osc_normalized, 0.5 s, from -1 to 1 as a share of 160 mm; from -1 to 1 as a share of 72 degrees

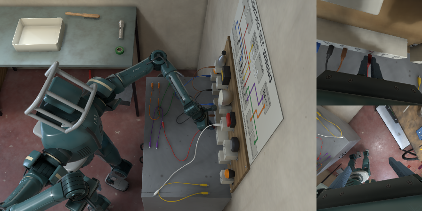R 321 -252 1340, 0 0 -100, 0 -100 0, 110. L 557 408 1015, 51 24 -83, 44 -90 1, 11. Base. Camera 671 -365 2421, -26 46 -85, 88 47 -1

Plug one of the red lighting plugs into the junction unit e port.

[0.000, 0.000, 0.000, 0.000, 0.000, 0.000, -1.00, 0.039, 0.018, 0.001, 0.000, 0.000, 0.000, 1.00, -0.002, -0.001, 0.000]
